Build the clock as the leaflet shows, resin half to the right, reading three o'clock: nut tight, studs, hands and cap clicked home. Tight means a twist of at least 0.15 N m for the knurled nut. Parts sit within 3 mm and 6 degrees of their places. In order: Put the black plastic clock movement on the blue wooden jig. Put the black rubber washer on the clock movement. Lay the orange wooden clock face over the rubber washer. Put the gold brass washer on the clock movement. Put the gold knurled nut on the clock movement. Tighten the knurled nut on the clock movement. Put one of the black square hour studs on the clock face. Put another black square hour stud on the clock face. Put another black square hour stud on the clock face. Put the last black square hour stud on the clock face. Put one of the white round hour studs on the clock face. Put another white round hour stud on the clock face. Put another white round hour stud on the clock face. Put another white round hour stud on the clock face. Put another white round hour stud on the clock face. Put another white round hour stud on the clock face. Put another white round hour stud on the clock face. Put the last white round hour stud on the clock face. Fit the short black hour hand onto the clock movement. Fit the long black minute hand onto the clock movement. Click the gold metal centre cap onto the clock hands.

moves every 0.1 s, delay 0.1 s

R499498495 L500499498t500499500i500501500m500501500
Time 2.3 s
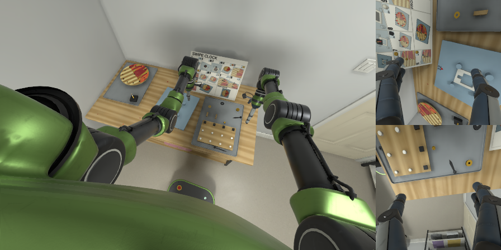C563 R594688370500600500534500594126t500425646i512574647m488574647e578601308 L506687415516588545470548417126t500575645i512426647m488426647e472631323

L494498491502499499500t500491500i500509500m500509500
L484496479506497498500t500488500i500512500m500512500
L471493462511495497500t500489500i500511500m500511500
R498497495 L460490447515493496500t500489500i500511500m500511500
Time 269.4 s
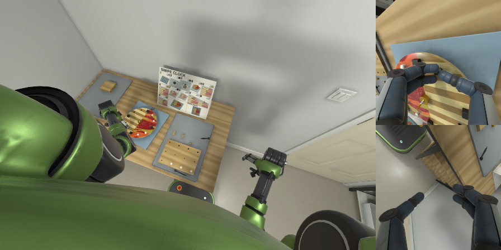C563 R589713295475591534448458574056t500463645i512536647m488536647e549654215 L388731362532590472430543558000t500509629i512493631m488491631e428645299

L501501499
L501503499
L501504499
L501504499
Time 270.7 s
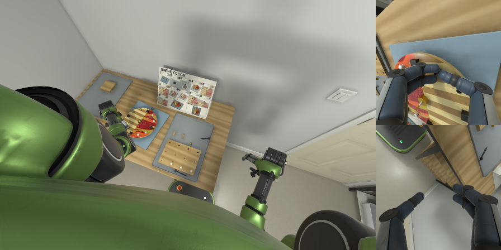C563 R589713295475591534448458574056t500463645i512536647m488536647e549654215 L388732362532590472430543558000t500509629i512493630m488491631e428645299

hold
L501498499
hold
hold
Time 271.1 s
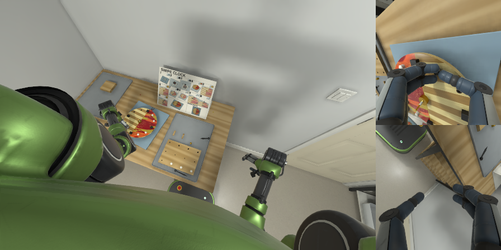C563 R589713295475591534448458574056t500463645i512536647m488536647e549654215 L388731362532590472430543558000t500509629i512493630m488491631e428645299

L501500499
L501502499t500502500i500497500m500498500
Lt500509501i500490500m500491500
Lt500513501i500486500m500487500
L501499499t500513501i500486501m500488500
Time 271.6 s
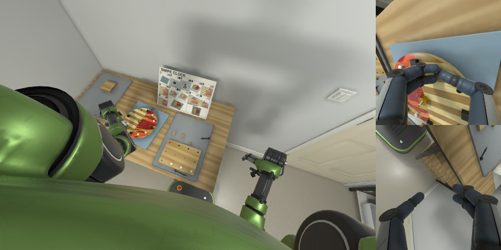C563 R589713295475591534448458574056t500463645i512536647m488536647e549654215 L388732362532590472430543558004t500511629i512491630m488490631e428645299

L501498498t500512501i500491500m500493500
L500497498t500510502i500496500
L500494499t500509502
L499487499t500507502
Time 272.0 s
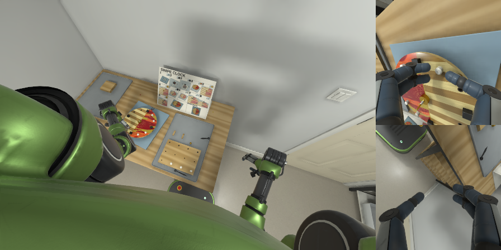C563 R588713296475591535448458574056t500463645i512536647m488536647e548654216 L388731362532591473430542558026t500522628i512478631m488478631e428645300

L500480499
L502469497t500500501
L507464495501499500500t500496500
L526469487501497500500
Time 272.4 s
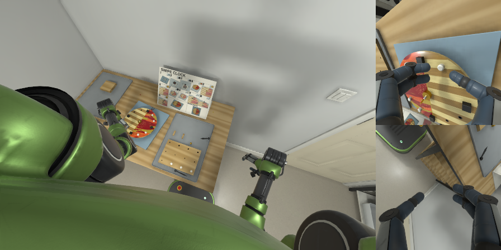C563 R589713295475591534448458574056t500463645i512536647m488536647e549654215 L388726362532591473430542558033t500528630i512478631m488478631e429646297

L548479479501495501500
L568490471501494501500
L579495468501493502500
L583498465501492502500t500499500
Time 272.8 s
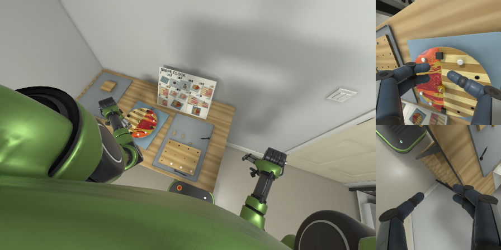C563 R589713295475591534448458574056t500463645i512536647m488536647e549654215 L399719358532591475428541556029t500524630i512478631m488478631e438651288

L583499462501492502500
L579499456502491502500
L575499450502491501500
L569500442502491501500
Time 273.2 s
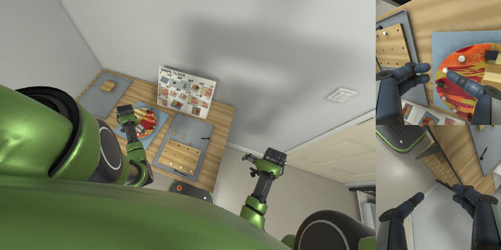C563 R588713296475591534448458574056t500463645i512536647m488536647e548654215 L424718347531593479422537550028t500523630i512478631m488478631e449655269

L565500437501492501500
L561500433501492502500
L559500431501492502500
L558501431501492502500
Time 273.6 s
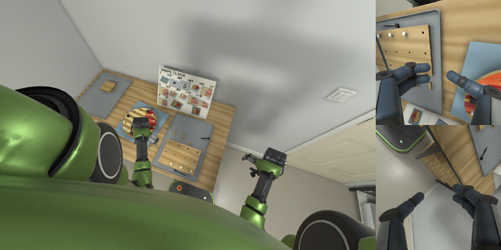C563 R588713296475591534448458574056t500463645i512536647m488536647e548654216 L445718330531594484417534543028t500523630i512478631m488478631e454653246

L556504432501492501500
L551513441501492501500
L543523453501493501500
L531529469
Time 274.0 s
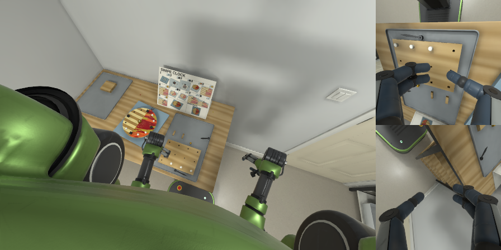C563 R588713296475591535448457574056t500463645i512536647m488536647e548654216 L463719310529595488412531537028t500523630i512478631m488478631e442647227

L519529482500497500500
L510521492
hold
hold
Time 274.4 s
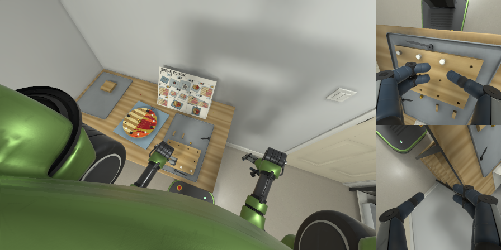C563 R589713296475591535448458574056t500463645i512536647m488536647e549654216 L471728302529595490411530533028t500523630i512478631m488478631e433646228

hold
hold
hold
hold
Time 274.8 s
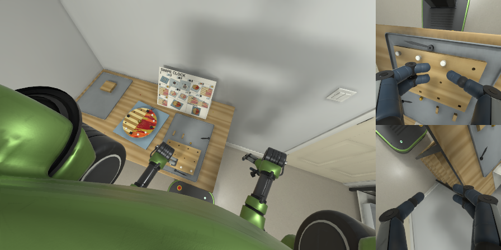C563 R588713296475591535448457574056t500463645i512536647m488536647e548654216 L471729302529595490411531533028t500523630i512478631m488478631e432646228

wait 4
L499500500
hold
hold
hold
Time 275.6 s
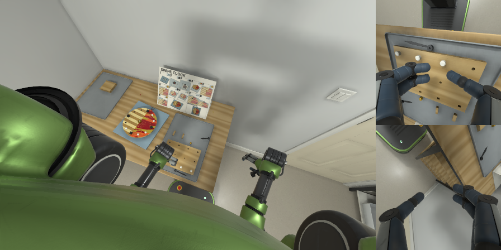C563 R588713296475591535448458574056t500463645i512536647m488536647e548654216 L471729302529595490411531533028t500523630i512478631m488478631e432646228

L500510500t500495500i500504500m500504500
L499519500499500500500i500505500m500505500
L499526500t500495500i500505500m500505500
L499526500t500496500i500505500m500505500
L500522500t500496498i500502499m500502499
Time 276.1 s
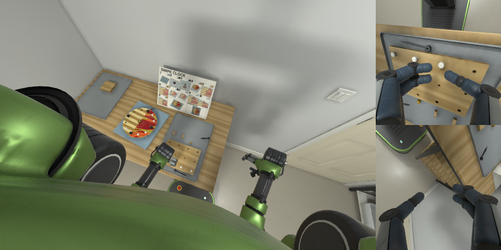C563 R588713296475591535448458574056t500463645i512536647m488536647e548654216 L471733302529595489411531532019t500519630i512482631m488482631e434647230

L500517499t500498500i500502500m500502500
L500510500
hold
hold
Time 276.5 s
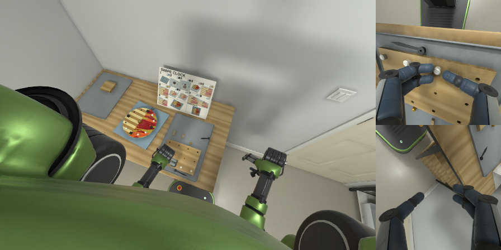C563 R588713296475591535448458574056t500463645i512536647m488536647e548654216 L471739302529595489411531532014t500515629i512484630m488485630e435648231

hold
L500501499t500497501i500504500m500504500
Lt500496501i500505500m500505500
Lt500496501i500505500m500505500
Lt500496500i500505500m500505500
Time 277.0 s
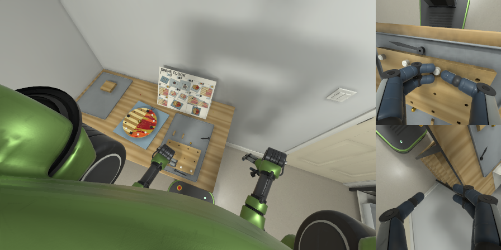C563 R588713296475591535448458574056t500463645i512536647m488536647e548654216 L471740302529595489411531532007t500512629i512487631m488488631e435648232

Lt500495500i500505500m500505500
Lt500500501i500505500m500505500
Lt500501500i500506500m500505500
L500501499t500498498i500502498m500502498
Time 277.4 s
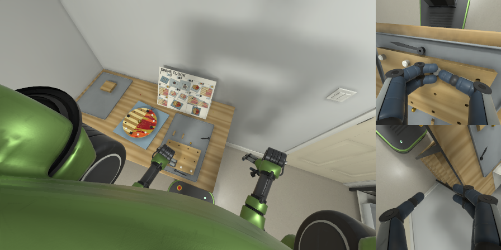C563 R588713296475591535448458574056t500463645i512536647m488536647e548654216 L471740302529595489411531532001t500509630i512491631m488491632e435648231

hold
Lt500496498
L499499499
L500495499
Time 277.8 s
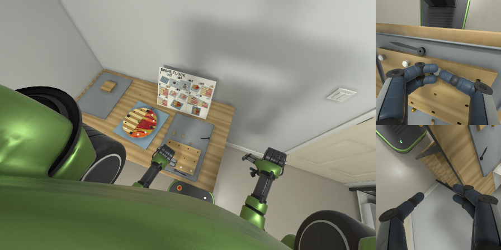C563 R588713296475591535448458574056t500463645i512536647m488536647e548654216 L471740302529595489411531532001t500510629i512491631m488491631e434648231

L500492499
L500489500
L500486500
L499485500
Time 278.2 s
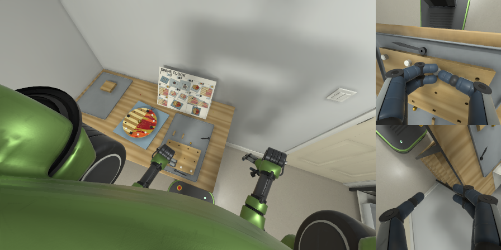C563 R588713296475591535448458574056t500463645i512536647m488536647e548654216 L471738302529595489411531532000t500508629i512491631m488491631e434647231

L500488500
hold
hold
hold
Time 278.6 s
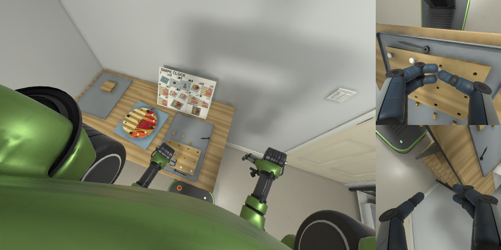C563 R588713296475591535448458574056t500463645i512536647m488536647e548654216 L471734302529595489411531532000t500508629i512491631m488491631e434647230

L500499499
hold
L499498499
L498491500
L495482503500499500500
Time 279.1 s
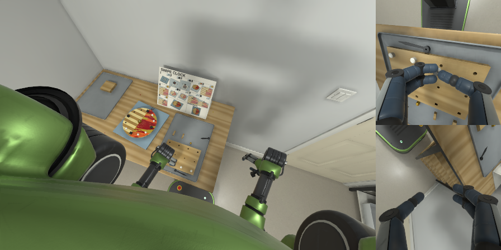C563 R588713296475591535448458574056t500463645i512536647m488536647e548654216 L471734302529595489411531532000t500508629i512491631m488491631e434647230

L486470511500498499500
L476462522500496499500
L463462537500494498500
L453467550500493498500
